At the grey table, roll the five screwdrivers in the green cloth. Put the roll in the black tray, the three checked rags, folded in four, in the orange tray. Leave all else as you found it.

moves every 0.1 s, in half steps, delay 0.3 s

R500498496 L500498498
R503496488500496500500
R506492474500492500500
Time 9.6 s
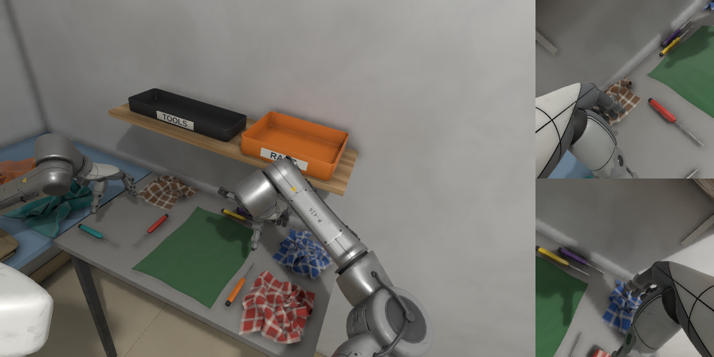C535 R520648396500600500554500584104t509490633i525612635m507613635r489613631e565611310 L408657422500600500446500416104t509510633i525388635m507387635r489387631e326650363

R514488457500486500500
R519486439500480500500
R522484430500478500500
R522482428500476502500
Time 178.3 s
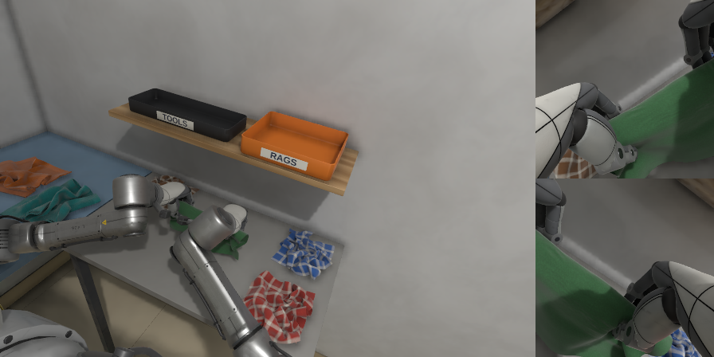C535 R495662406503597525536475590003t516536634i525559635m507552635r488554630e526651298 L460662421516597520457525413006t516465634i526438636m506448636r489448632e360651368

Rt501517495 Lt502481494
Rt502517495 Lt502481494
Rt502517495 Lt502481494
Rt502517495 Lt502481494
Rt502517495 Lt502481494
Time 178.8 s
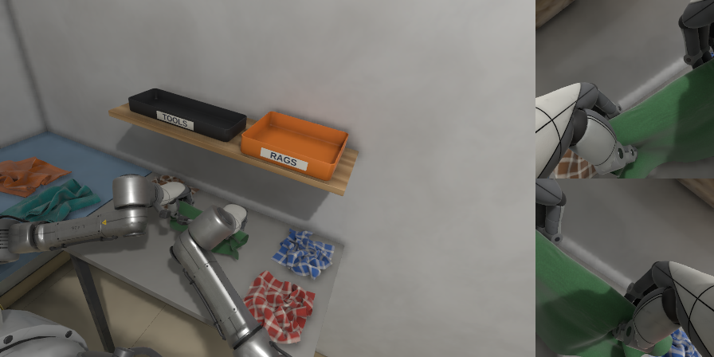C535 R495662406503597525536475590003t516536634i525559635m507552635r488554630e526651298 L460662421516597520457525413006t516465634i526438636m506448636r489448632e360651368

Rt502517495 Lt502481494
Rt502517494 Lt502481494
Rt502517494 Lt502481494
Rt501517495 Lt502481494
Rt501517495 Lt502481494
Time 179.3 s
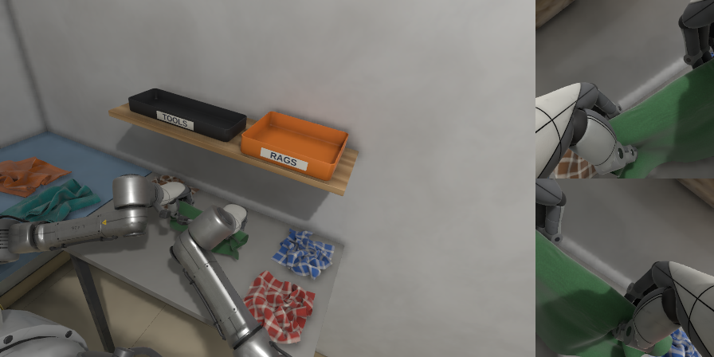C535 R495662406503597525536475590003t516536634i525559635m507552635r488554630e526651298 L460662421516597520457525413006t516465634i526438636m506448636r489448632e360651368

Rt501517495 Lt502481494
Rt501517495 Lt502481494
Rt501517495 Lt502481494
Rt501517495 Lt502481494
Rt502517494 Lt502482494
Rt502517494 Lt502482494
Rt501517495 Lt502482494
Rt501517495 Lt502482494
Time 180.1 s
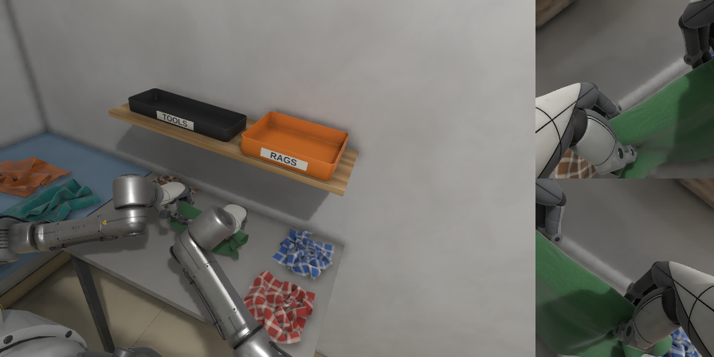C535 R495662406503597525536475590003t516536634i525559635m507552635r488554630e526651298 L460662421516597520457525413006t516465634i526438636m506448636r489448632e360651368

Rt501517495 Lt502481495
Rt501517495 Lt502481495
Rt501517495 Lt502481495
Rt501517495 Lt502481494i497514495
Rt501517494 Lt502481494
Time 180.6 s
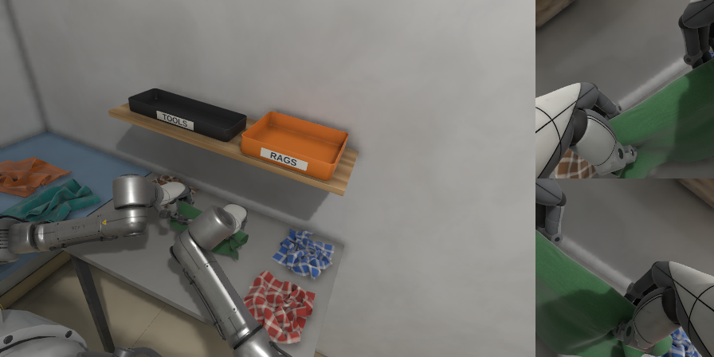C535 R495662406503597525536475590003t516536634i525559635m507551635r488554630e526651298 L460662421516597520457525413006t516466634i526438636m506448636r489448632e360651368

Rt501517494 Lt502481494
Rt501517495 Lt502481494
Rt501517495 Lt502481494
Rt501517495 Lt502481494
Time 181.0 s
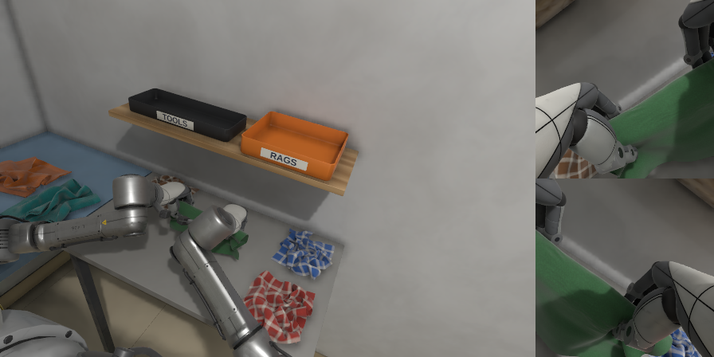C535 R495662406503597525536475590003t516536634i525559635m507552635r488554630e526651298 L460662421516597520457525413006t516465634i526438636m506448636r489448632e360651368

Rt501517495 Lt502481494
Rt501517495 Lt502481494
Rt501517495 Lt502481494
Rt501517494 Lt502481494
Rt501517494 Lt502481494
Rt501517495 Lt502481494
Rt501516495 Lt502481494
Rt501517495 Lt502481494
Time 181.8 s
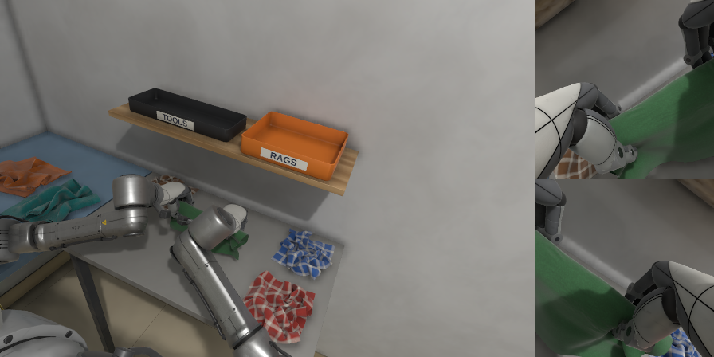C535 R495662406503597525536475590003t516536634i525559635m507552635r488554630e526651298 L460662421516597520457525413006t516465634i526438636m506448636r489448632e360651368

Rt501517495 Lt502481494
Rt501517495 Lt502481494
Rt501517495 Lt502481494
Rt501517495 Lt502481494
Rt501517494 Lt502481494
Rt501517494 Lt502481494
Rt501517495 Lt502481494
Rt501516495 Lt502481494
Rt501517495 Lt502481494
Rt501517495 Lt502481494
Rt501517495 Lt502481494
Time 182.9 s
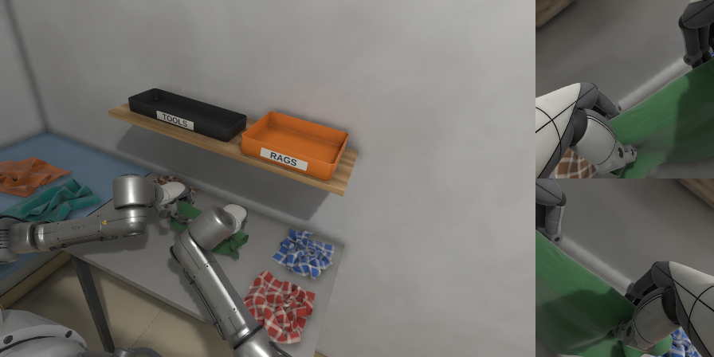C535 R495662406503597525536475590003t516536634i525559635m507552635r488554630e526651298 L460662421516597520457525413006t516465634i526438636m506448636r489448632e360651368

Rt501517495 Lt502481494
Rt501517495 Lt502481494
Rt501517494 Lt502481494
Rt501517494 Lt502481494
Rt501517495 Lt502481494
Rt501516495 Lt502481494
Rt501517495 Lt502481494
Rt501517495 Lt502481494
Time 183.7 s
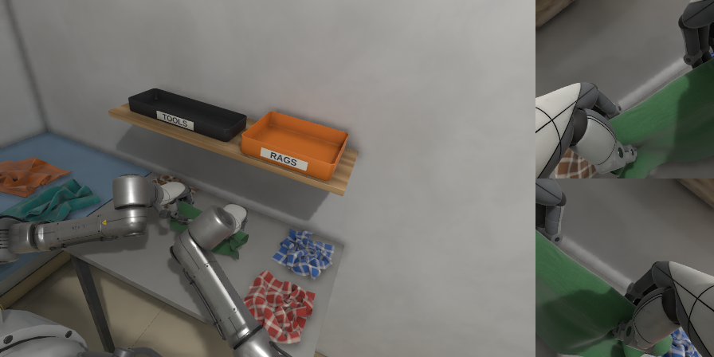C535 R495662406503597525536475590003t516536634i525559635m507552635r488554630e526651298 L460662421516597520457525413006t516465634i526438636m506448636r489448632e360651368

Rt501517495 Lt502481494
Rt501517495 Lt502481494
Rt501517495 Lt502481494
Rt501517495 Lt502481494
Rt501517494 Lt502481494
Rt501517494 Lt502481494
Rt501517495 Lt502481494
Rt501516495 Lt502481494
R494490495t501517495 L499492494t502481494
R491480491502500500500t501517495e505494506 L493482489502502500500t502481494
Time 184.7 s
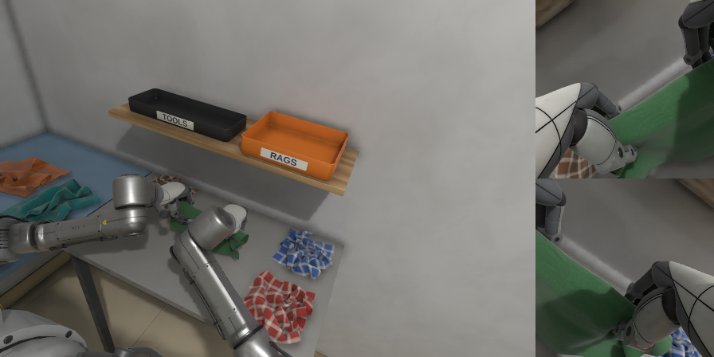C535 R495662406503597525536475590003t516536634i525559635m507552635r488554630e526651298 L460662421516597520457525413006t516465634i526438636m506448636r489448632e360651368

R483464486t501517495 L487466485t502481494
R476450480504498498500t501517495 L480452478504500498500t502481494
R472440477506498499500t501517495 L476442476504500498500t502481494
R470440475506500497500t501516495 L474440474504502498500t502481494e487488513
R472438475t501516494 L474438474504502498500t502481494e489484515
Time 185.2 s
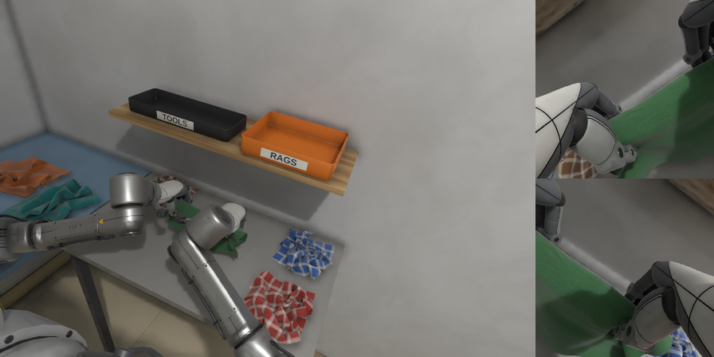C535 R494658404503596526536474590003t516536634i525559635m507552635r488554630e527650300 L458657419516596521457526414006t516465634i526438636m506448636r489448632e359651369

R472440475504500498500t501517494 L474440474504500498500t502481494e491486513
R472436479504500498500t501516495 L474438478504500500500t502481494
R471432483504500498500t501516495 L473434484504500500500t502481494
R468426493504498498500t501516495e487476553 L471426491504502500500t502481494
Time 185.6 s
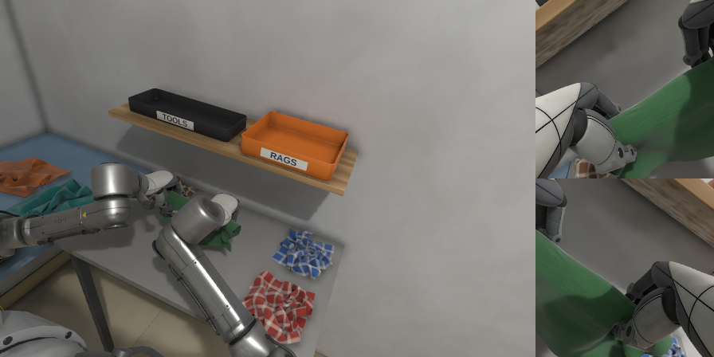C535 R487644399505595531535470589002t516537633i525558635m507552635r488554630e525649303 L452644414518595524458530415006t516465634i526438636m506448636r489448632e356648370

R468422501t501516495e484468563 L470420499504502498500t502481494
R467418505502500498500t501516495e478462570 L470418503504500498500t502481494
R467416505504500498500t501516495e474460570 L469418505504500500500t502481494
R467416505504500498500t501516495e472458568 L469416505504500500500t502481494
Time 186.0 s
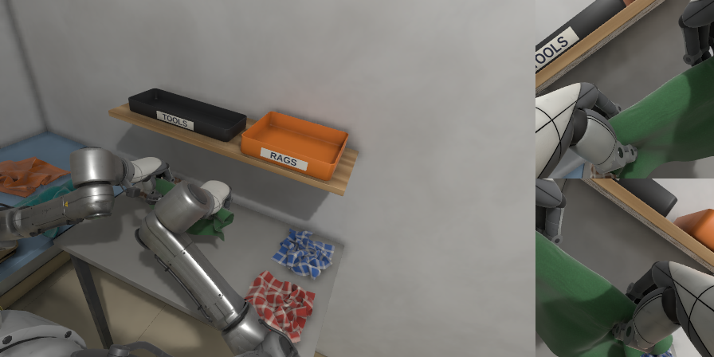C535 R482632398506594533534467588002t516536633i525558635m507552635r488554630e522645313 L447632412519595527457532415006t516465634i526438636m506448636r489448632e356644375

R467416505504500498500t501516495e470454568 L469416505504500500500t502481494
R471422506504500498500t501516495e473454560 L474424504504500498500t502481494
R476436504t501516495 L478436502t502481494
R474442504504498498500t501516495e522428546 L482446502504502500500t502481494
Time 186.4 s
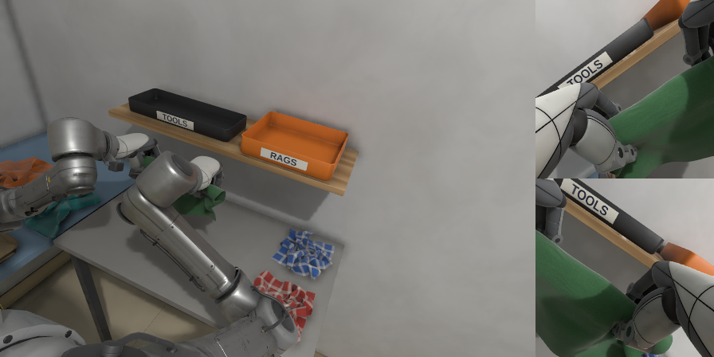C535 R476616400507593535534465587002t516536633i525558635m507552635r488554630e516637327 L441615414520594529458535416006t516465634i526438636m506448636r489448632e356636383

R478444504t501516495e590358546 L482446502504502500500t502481494
R480436504502500498500t501516495e596330547 L478434502504500500500t502481494
R480426502502502498500t501516495e558338543 L476424502504500500500t502481494
R472418504504500498500t501516495e525358538 L472418504504500498500t502481494e489436537
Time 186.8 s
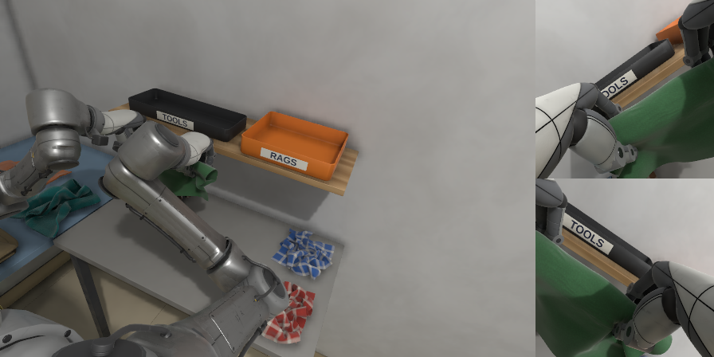C535 R470603401508592538533462586002t516536633i525558635m507552635r488554630e522620337 L435603416521593531458537417006t516465634i526438636m506448636r489448632e356630388

R469418507t501516495e512372527 L469418507504500498500t502481494e460418539
R475422514502498500500t501516495e506382519 L475422514t502481494e445406535
R482426521504500500500t501516495e507388509 L482426523504502498500t502481494e442404525
R491430531504500500500t501516495e508392501 L491432531t502481494e442408517
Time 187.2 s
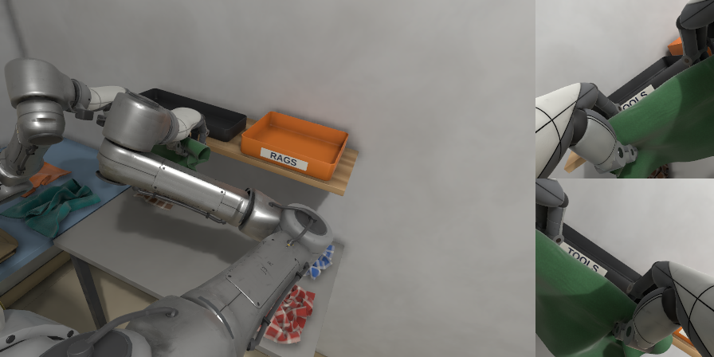C535 R466588403510591540533459585002t516536633i525558635m507552635r488554630e529589345 L430588417522592534459540418006t516465634i526438636m506448636r489448632e354617395

R497434538504498498500t501516495e508396495 L495434538504502498500t502481494e449414512
R498438542t501516495e505398488 L496436542t502481494e471434510
R500442542504500500500t501516495e499414488 L498442542504500498500t502481494e493458507
R504452547504500500500t501516495e495442494 L504454547t502481494
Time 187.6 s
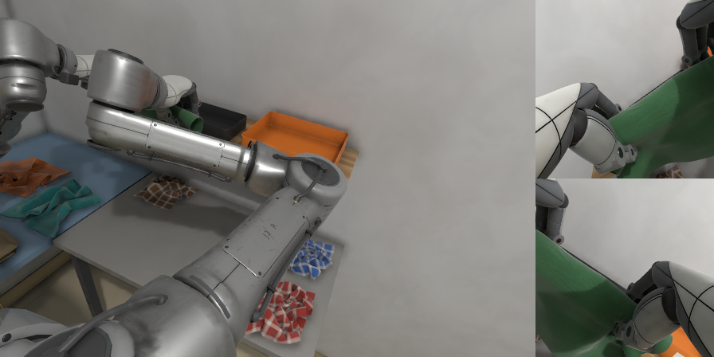C535 R462574409510590541533458584002t516536633i525558635m507552635r488554630e530566346 L427574423522591536459542419006t516465634i526438636m506448636r489448632e342598399

R512468551t501516495 L512468551t502481494
R519486558t501516495 L521486558t502481494
R525498562t501516495 L526498565t502481494
R528504565t501516495 L528504565t502481494
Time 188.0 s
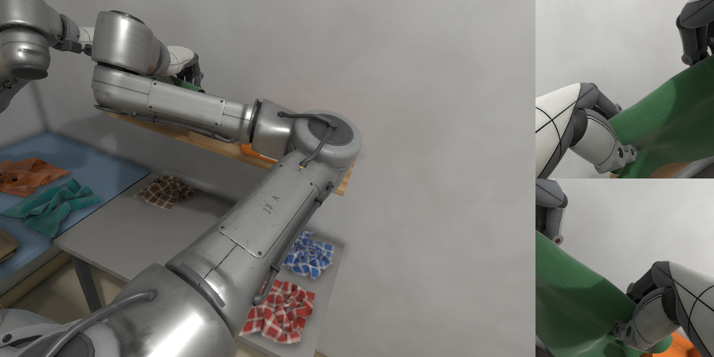C535 R462563419511590543533456584002t516536633i525558635m507552635r488554630e529553345 L427563433523590537459543420006t516465634i526438636m506448636r489448632e342590401

R526502565t501516495 L526504565t502481494
R527502563t501516495 L527504563t502481494
R527502563t501516495 L527504563t502481494e540510507
R527502563t501516495 L527502563t502481494e540514505
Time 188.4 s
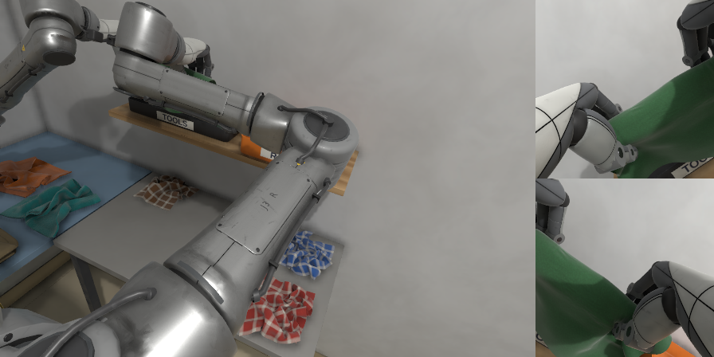C535 R467563433511590543533456584002t516536633i525558635m507552635r488554630e527555346 L432563447523590537459543420006t516465634i526438636m506448636r489448632e347590403

R527504563t501516495 L529506563t502481494e538508505
R523508554t501516495 L525510556t502481494e530502505
R520512546t501516495 L522516546t502481494
R517516538t501516495 L519520538t502481494
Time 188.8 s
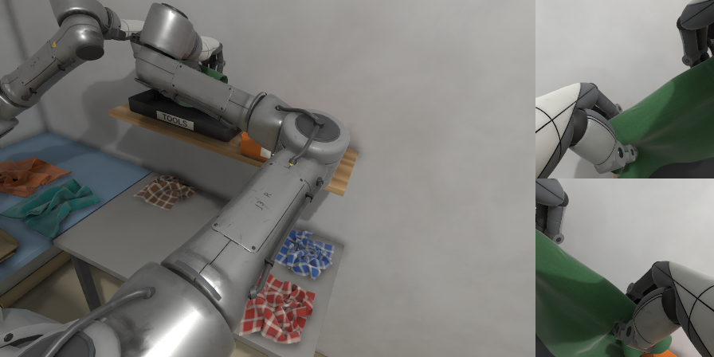C535 R472564446511590543533456584002t516536633i525558635m507552635r488554630e524556348 L437564461523590537459543420006t516465634i526438636m506448636r489448632e354590404

R515522531t501516495 L515524531t502481494
R514526527t501516495 L516526527t502481494
R514524525t501516495 L514524525t502481494
R512518519t501516495 L512518519t502481494
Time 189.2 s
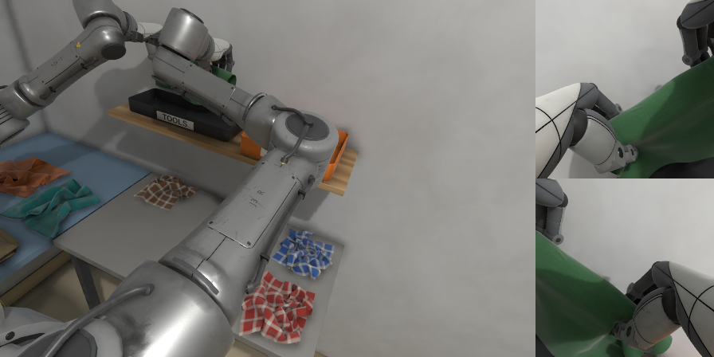C535 R476567457511590543533456584002t516536633i525558635m507552635r488554630e522559350 L441567471523590537459543420006t516465634i526438636m506448636r489448632e358591404

R509510513t501516495 L509512513t502481494
Rt501516495 Lt502481494
R500498498t501516495 Lt502481494
Rt501516495 Lt502481494
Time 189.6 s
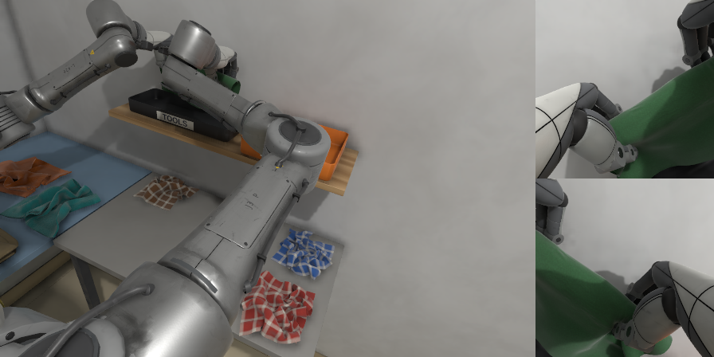C535 R479572462511590543533456584002t516536633i525558635m507552635r488554630e520562351 L444572477523590537459543420006t516465634i526438636m506448636r489448632e360593404

Rt501516495 Lt502481494
Rt501516495 Lt502481494
R502498496t501516495 Lt502481494
R503496494t501516495 L505496494t502481494
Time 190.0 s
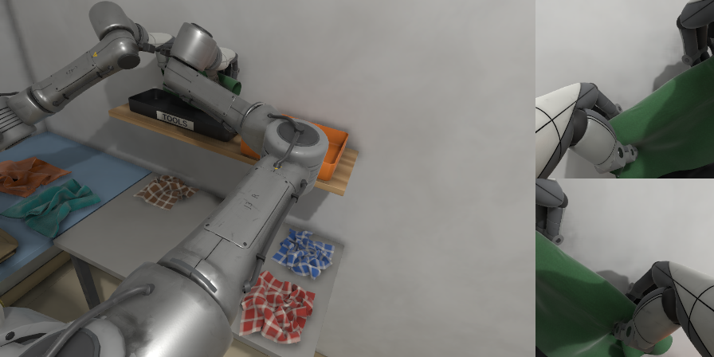C535 R479573463511589543533456583002t516536633i525558635m507552635r488554630e520562351 L444573477523590537459544420006t516465634i526438636m506448636r489448632e360593404

Rt501516495 L506496495t502481494
R503496494t501516495 L505496494t502481494
Rt501516495 Lt502481494
Rt501516495 Lt502481494
Rt501516495 Lt502481494
R500500496t501516495 L503500494t502481494
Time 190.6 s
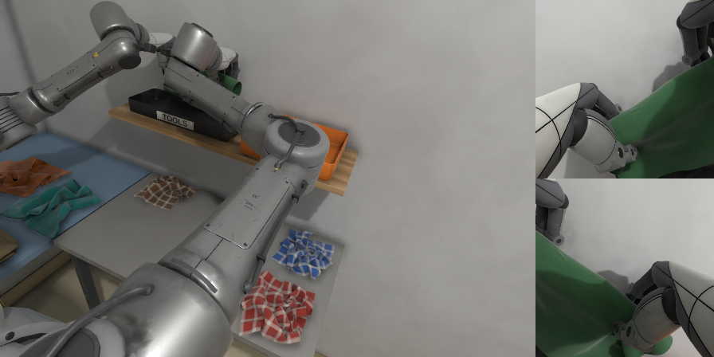C535 R479572463511589543533456583002t516536633i525558635m507552635r488554630e520562351 L444573477523590537459544420006t516465634i526438636m506448636r489448632e361593404

R501506494t501516495 L503506492t502481494
R501512492498500502500t501516495 L503512492498502502500t502481494
R501518490496500502500t501516495 L501518490496502502500t502481494
R501522490496500502500t501516495 L501522488496500502500t502481494
R499524488494500501500t501516495 L499522488496500504500t502481494
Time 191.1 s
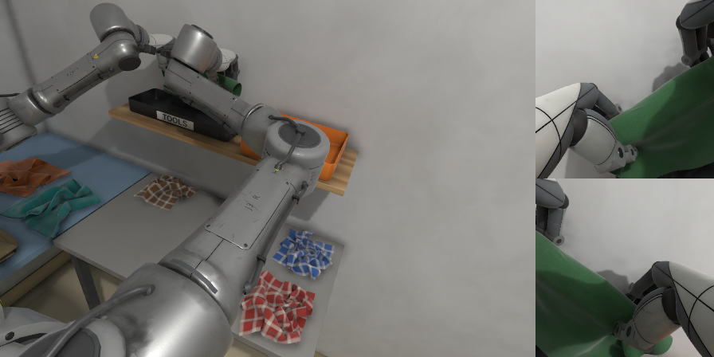C535 R479574462510590543533456584002t516536633i525558635m507552635r488554630e521563351 L444574476523590537459543420006t516465634i526438636m506448636r489448632e360594404

R499520488492500503500t501516495 L499520488494500503500t502481494
R497518486492500503500t501516495 L497518486492502503500t502481494
R495516484492500503500t501516495 L497516484490502505500t502481494
R496514482490500505500t501516495 L496514482490500505500t502481494
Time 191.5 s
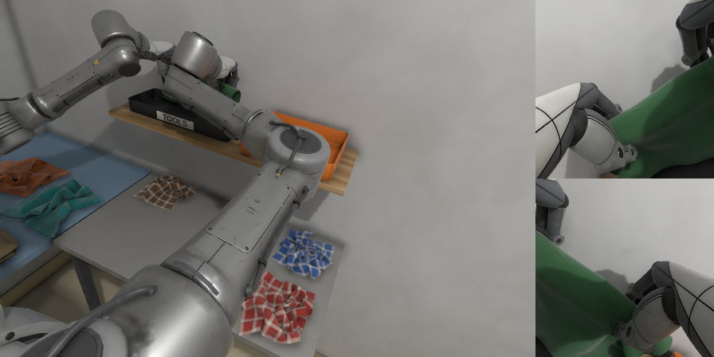C535 R479579460509592539534460585002t516536633i525558635m507552635r488554630e521565351 L444579475521592534459540418006t516465634i526438636m506448636r489448632e360596403

R494512479490500505500t501516495 L494510479490500505500t502481494
R494508477490498505500t501516495 L494508477490500505500t502481494
R492506475488498505500t501516495 L492504475488502505500t502481494
R492504475488500505500t501516495 L492504475488502505500t502481494
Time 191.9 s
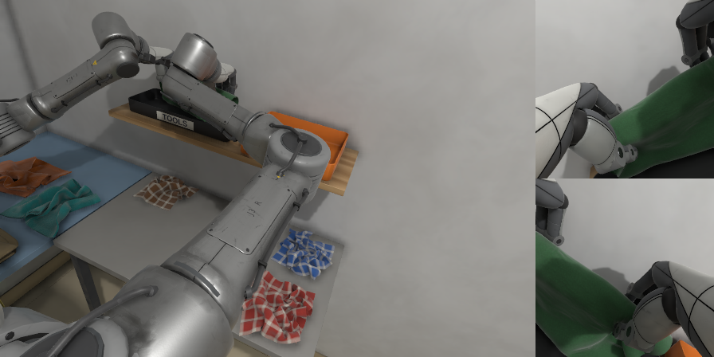C535 R478583457506594533535467588002t516537633i525558635m507552635r488554630e522566351 L443583472519594527457532416006t516465634i526438636m506448636r489448632e359596403

R492504475488500505500t501516495 L492504475488500505500t502481494
R492506477488500505500t501516495e496492502 L494506475487500507500t502482494
R494510477488500505500t501516495 L494508477487500507500t502482494
R494510477488500505500t501516495 L494510477488502505500t502482494
